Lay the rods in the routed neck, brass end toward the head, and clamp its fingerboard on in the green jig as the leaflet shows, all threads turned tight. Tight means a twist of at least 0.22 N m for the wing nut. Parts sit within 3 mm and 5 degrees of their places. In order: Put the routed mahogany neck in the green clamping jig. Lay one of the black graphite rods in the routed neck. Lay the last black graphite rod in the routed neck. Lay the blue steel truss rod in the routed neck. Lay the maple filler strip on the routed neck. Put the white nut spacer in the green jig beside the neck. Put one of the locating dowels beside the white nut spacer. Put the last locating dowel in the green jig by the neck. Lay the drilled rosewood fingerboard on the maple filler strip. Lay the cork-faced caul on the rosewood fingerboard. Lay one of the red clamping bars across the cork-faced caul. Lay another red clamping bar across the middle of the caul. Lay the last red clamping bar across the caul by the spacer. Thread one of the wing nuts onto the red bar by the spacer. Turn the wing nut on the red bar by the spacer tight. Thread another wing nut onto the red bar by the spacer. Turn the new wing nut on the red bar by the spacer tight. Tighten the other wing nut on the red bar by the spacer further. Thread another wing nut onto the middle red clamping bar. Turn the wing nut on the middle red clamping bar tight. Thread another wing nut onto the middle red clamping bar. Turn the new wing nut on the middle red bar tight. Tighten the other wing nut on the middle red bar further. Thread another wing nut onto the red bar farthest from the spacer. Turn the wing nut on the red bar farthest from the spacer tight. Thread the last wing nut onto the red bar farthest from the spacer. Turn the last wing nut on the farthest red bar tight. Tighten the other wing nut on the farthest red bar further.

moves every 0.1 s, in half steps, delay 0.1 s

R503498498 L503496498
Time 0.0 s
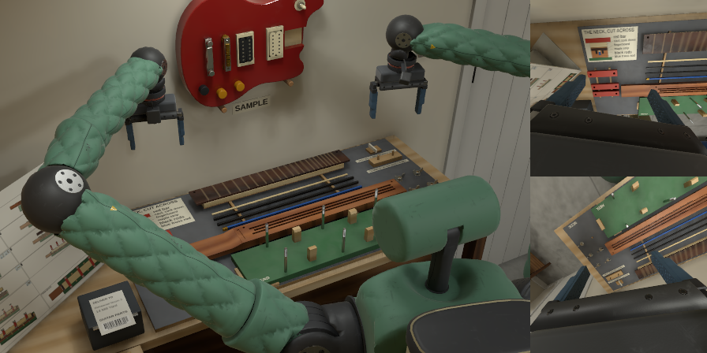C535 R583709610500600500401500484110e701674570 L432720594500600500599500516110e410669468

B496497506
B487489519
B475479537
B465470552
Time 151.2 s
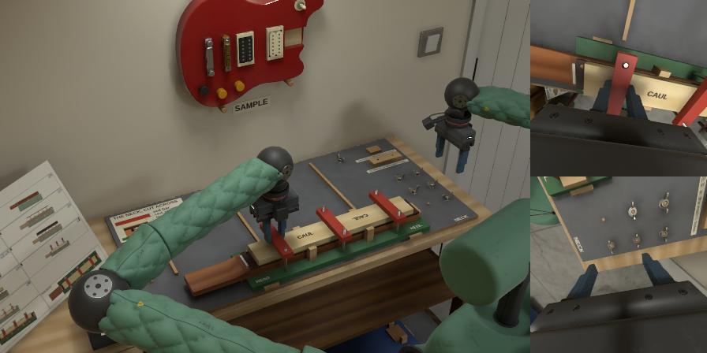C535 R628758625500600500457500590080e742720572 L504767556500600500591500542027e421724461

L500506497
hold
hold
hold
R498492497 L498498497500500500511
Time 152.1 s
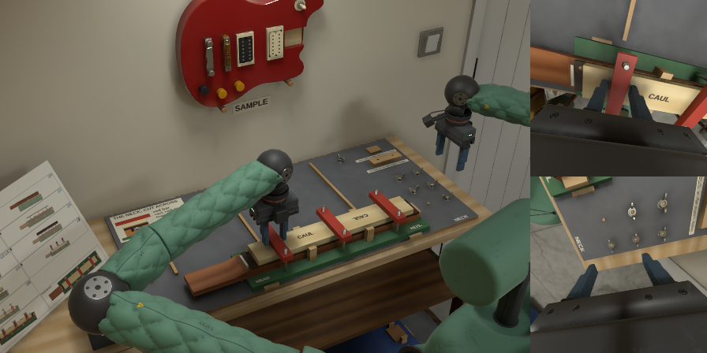C535 R628756625500600500457500590080e742720572 L504766556500600500591500542038e421724462

R477496512500486500500e468484521 L499474496
R456500525500474500500 L495480496
R440504537500462500460 L486490495
R420520550500448500500 L472496489e493502480
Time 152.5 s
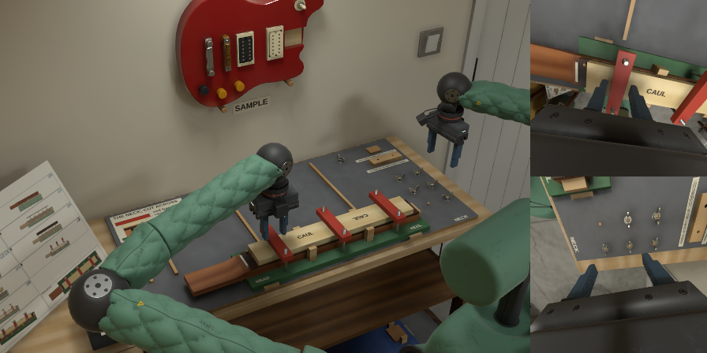C535 R620756630500600499442500581078e734716578 L503763555500600500591500542038e421723461

R405534559503438500500 L454498482
R394546565503430500500e388500567 L432496473
R392546569503428500500e381502565 L416498468
R390538570500428500500 L398498461
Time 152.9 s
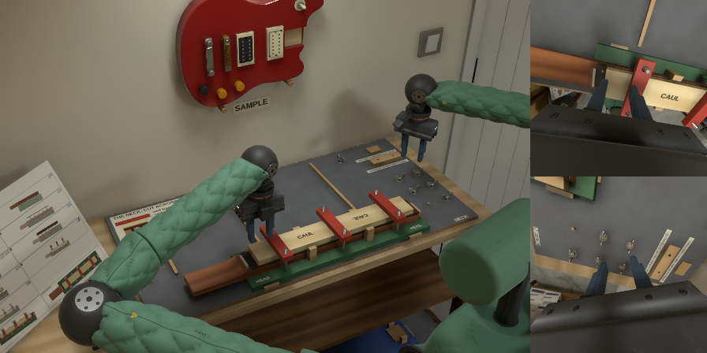C535 R600765644500600500411500546040e714716589 L491763551500600500591500542038e418724449

R390532570501428502500 L386498458
R392526569501428502500 L383496458
R393524571503428500500e364518545 L383494458e487520420
R401522567503434500500e368518537 L384492459e492516426
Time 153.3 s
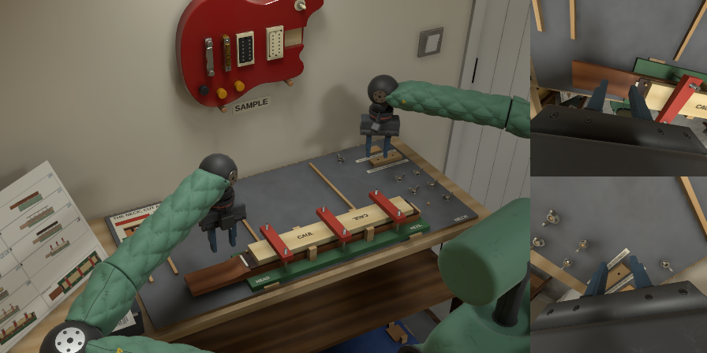C535 R578771658500600499400500497040e690719599 L467763543501600500591499542038e414729431

R407522563503438500500e373522531 L380486457e494516429
R427516550501450502500e394524522 L383482458e497518442
R446512538501462502500 L389478459e499512448
R466506525501476502500 L396478461
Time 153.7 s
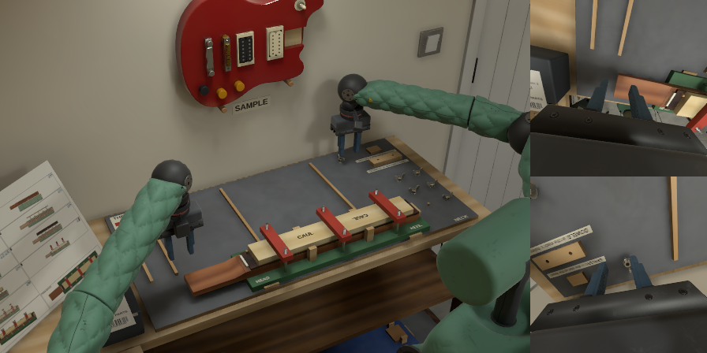C535 R561776669500600499408500461040e670721603 L442760535501600500591499542038e413733415

R482504513503486500500 L404478465
L424486472
R502498503501498502500 L440492477
L460496487
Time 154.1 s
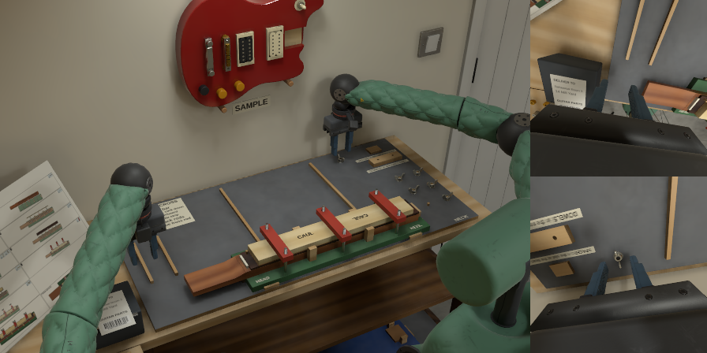C535 R558776671500600500411500455040e667722604 L425758528501600500591499542038e413735406

L477498492
L492498496
R503498498
hold
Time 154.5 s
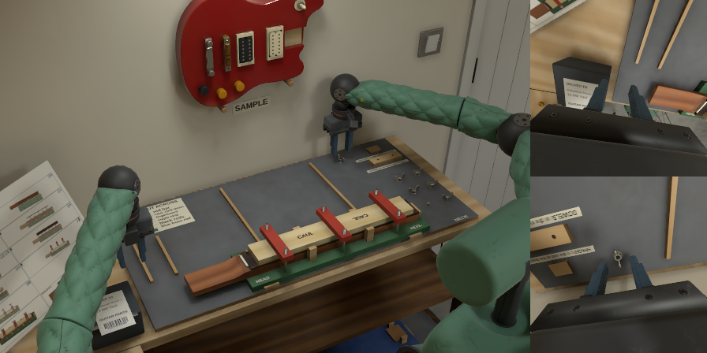C535 R558777671500600500411500455040e667722604 L422758527500600500591500542038e413735405

hold
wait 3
R504496499 L506494501
hold
L506496501
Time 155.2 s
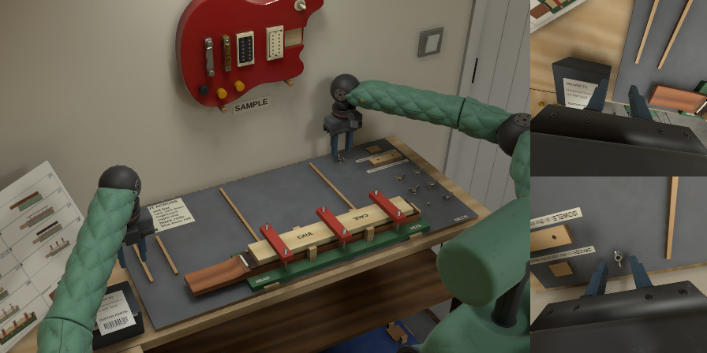C535 R558776671500600500411500455040e667722604 L422758528500600500591500542038e413735406

hold
hold
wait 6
R503508500500496500486
R502518499500492500500
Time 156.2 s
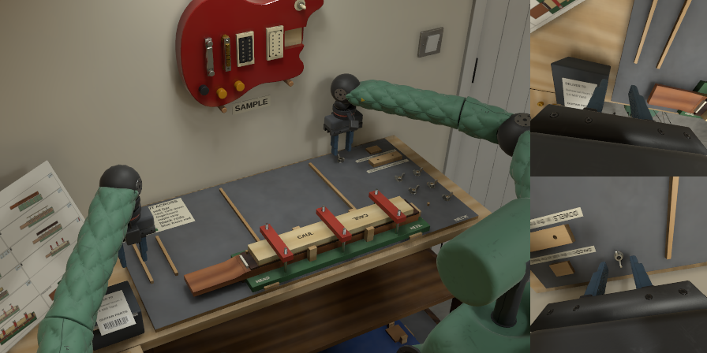C535 R558776671500600500411500455040e667723604 L422758528500600500591500542038e413735406

R502524499500492500500
R502522499500492500500
R503522500
R502522499
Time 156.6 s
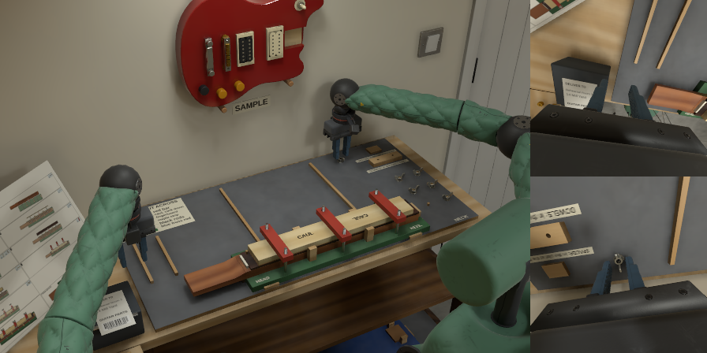C535 R558782671500600500414500450026e667725604 L422758528500600500591500542038e413735406

R502514499
R503504498500500500474
hold
hold
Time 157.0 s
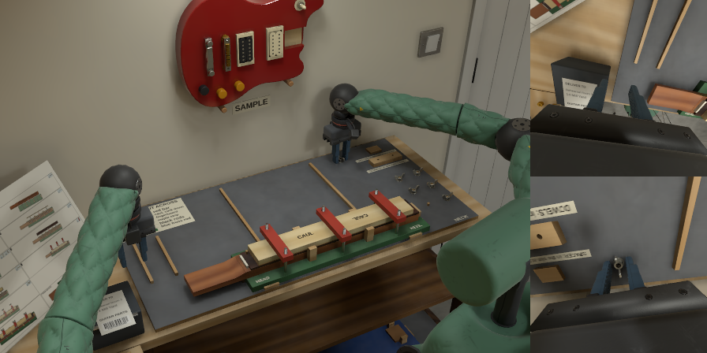C535 R558784671500600500414500450026e667726604 L422758528500600500591500542038e413735406

hold
R502496499
R502486499
R502476499
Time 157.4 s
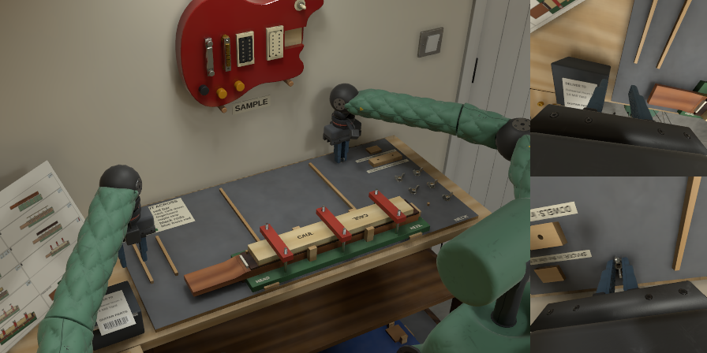C535 R558784671500600500414500450013e667726604 L422758528500600500591500542038e413735406

R503470500
R503472498
R500480493
R496490485
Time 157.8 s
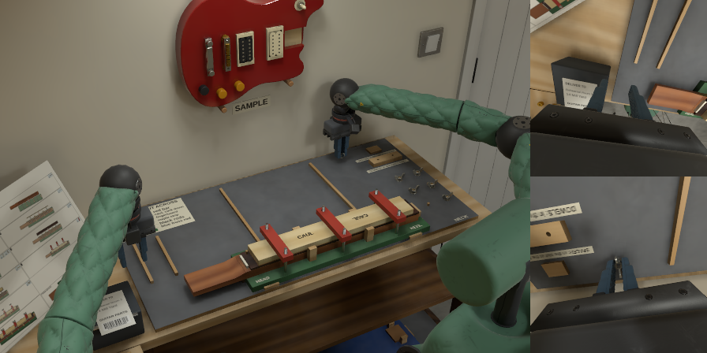C535 R558779671500600500414500450013e667724604 L422758528500600500591500542038e413735406

R487498472500502500500
R479498456500504500500
R465496434500506500500e480494500
R457492417500506500500
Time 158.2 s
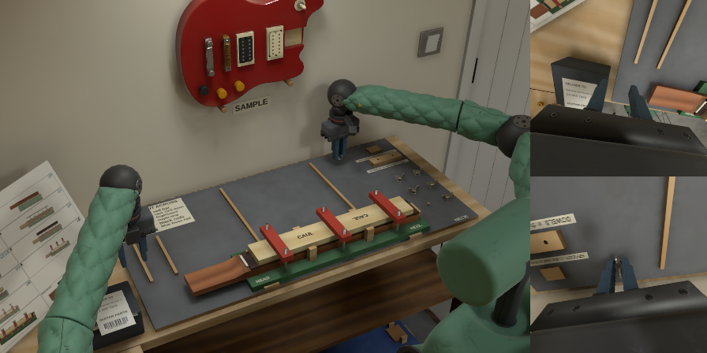C535 R555779665500600500413500451013e667723604 L422758528500600500591500542038e413735405

R447484400500506500500
R441480392498508501500 L503496498
R440474390498510501500
R440468387498510501500e455478496
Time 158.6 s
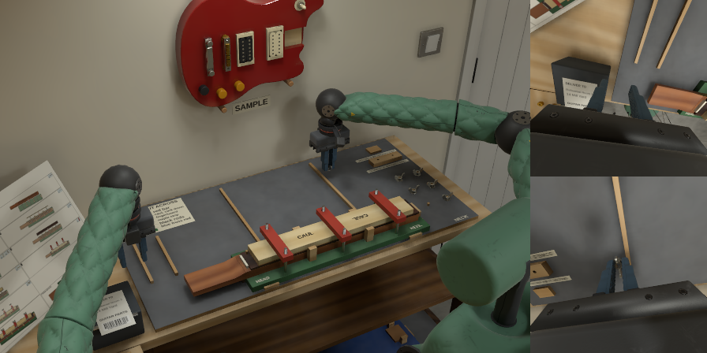C535 R543776644500600500410500456013e663719603 L422758528500600500591500542038e413735405

R440464387500508500500e451472495
R441462389500508500500e444476495
R440464387498508501500e441478495
R440464387498510501500
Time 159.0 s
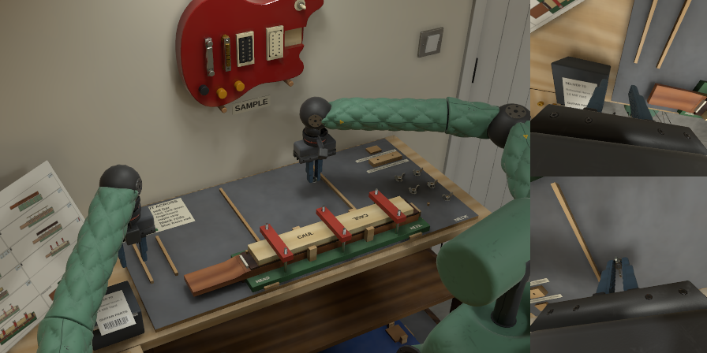C535 R531770621500600501408501462013e655712601 L422758528500600500591500542038e413735406

R441466392498508501500
R441464389500508500500
R440452387500508500500e425470484
R441444389500508500500e423462478
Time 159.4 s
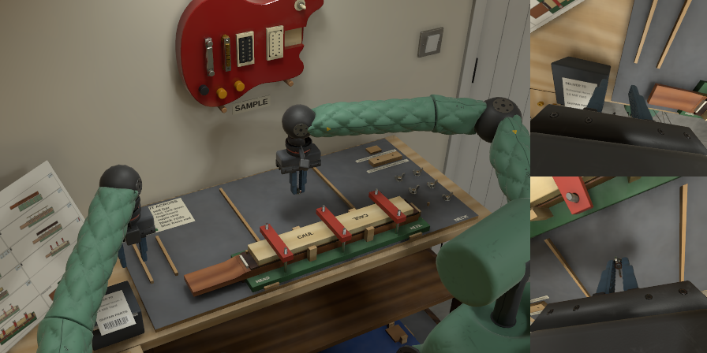C535 R518763599500600501405501468013e643705599 L422758528500600500591500542038e413735406

R443444391498508501500e422464476
R445450397498510501500e424470475
R450466407498508501500e429480479
R461484424500506500500e437490483
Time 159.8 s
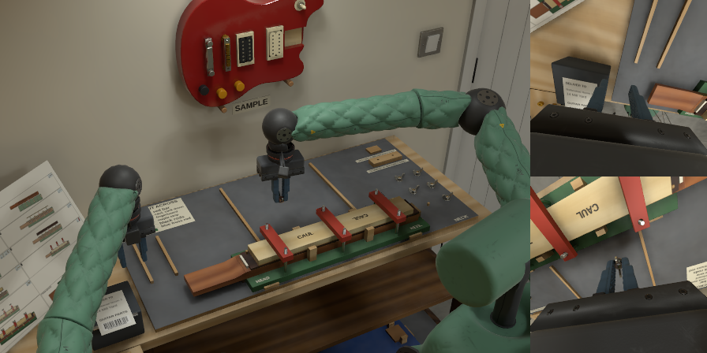C535 R506753577500600500403500474013e630697593 L422758528500600500591500542038e413735406

R472496443500504500500e450498487
R483498460
R493500480
R498500491
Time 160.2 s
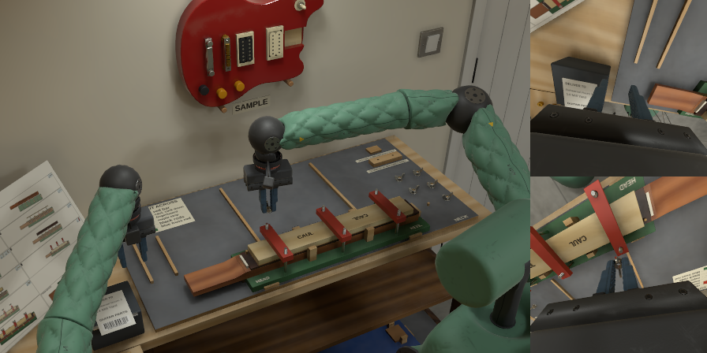C535 R500752566501600500403501476013e624696591 L422758528500600500591500542038e413735406

R503502498
R503504498
hold
hold
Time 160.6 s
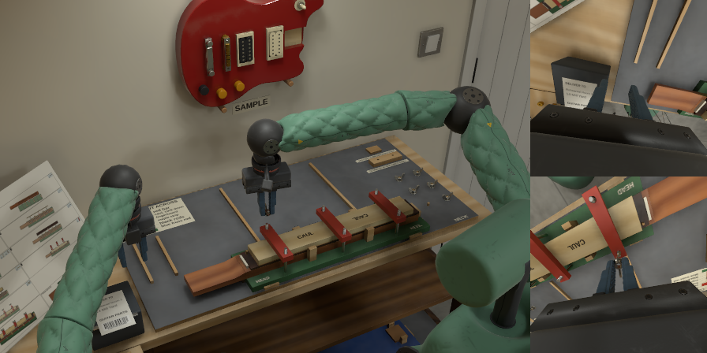C535 R500753566500600500403500476013e624696591 L422758528500600500591500542038e413735406

hold
hold
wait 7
R502508499
R502520499
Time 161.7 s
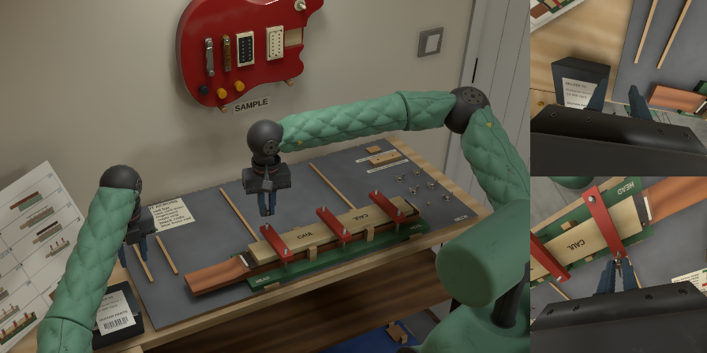C535 R500754566500600500403500476013e624696592 L422758528500600500591500542038e413735406

R503530500
R504530499
R504526499
R503518498
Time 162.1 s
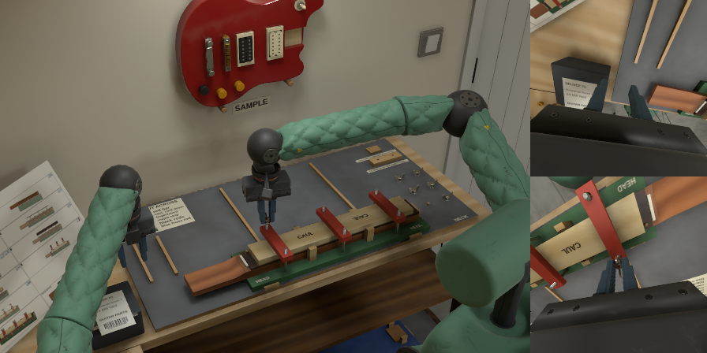C535 R500760566500600500403500476013e624700593 L422758528500600500591500542038e413735406

R502514499
R502514499501508502500
R502510499500546500500e489494496
R503502498498588501500e489476488
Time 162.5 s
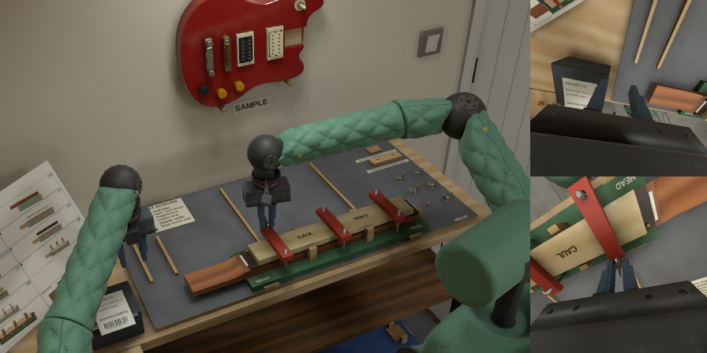C535 R500763566500600500401500488013e623700593 L422758528500600500591500542038e413735406

R503500498500610500500
R502500499500614500500
R502500499500614500500e487466480
R502500499500610500500
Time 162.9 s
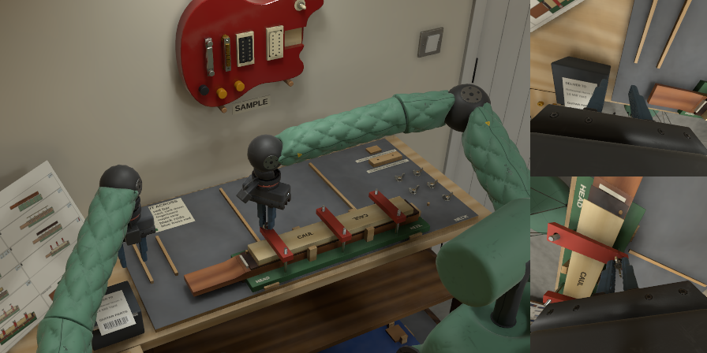C535 R500763566500600500422500562013e623692589 L422758528500600500591500542038e413735406

R502500499500570500500
hold
hold
hold
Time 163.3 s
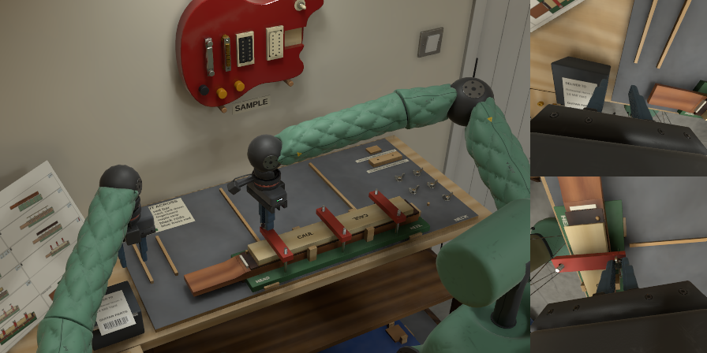C535 R500763566500600500445500583013e623688587 L422758528500600500591500542038e413735406

R502500499500500500533
hold
hold
hold
hold
